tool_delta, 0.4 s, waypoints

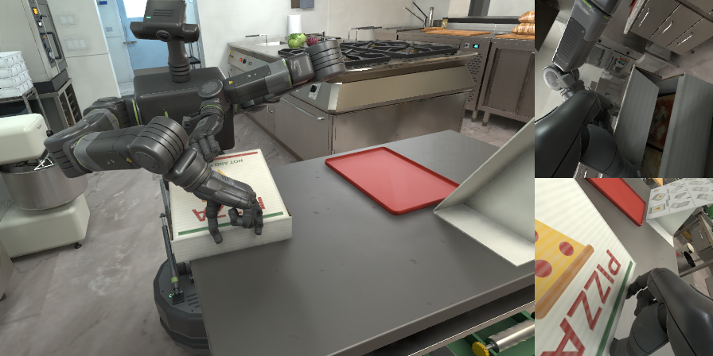R -78 380 520, 3 100 -7, 97 -1 23, 41, tips 12 9 124, 14 85 126, 6 44 68, -10 40 61, -21 39 55. L -152 341 704, 31 83 -47, 46 31 83, 68, tips 13 9 124, 15 -105 124, 6 -44 73, -10 -40 66, -21 -39 60. Base. Camera 1279, -3 46 89, 100 6 0

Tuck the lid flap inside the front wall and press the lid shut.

R502500501500500500507t503496501i501504500m500500502r500501500l500501501 L510506506479503512484t496495501i500499500m500500501l500500500 B500500500
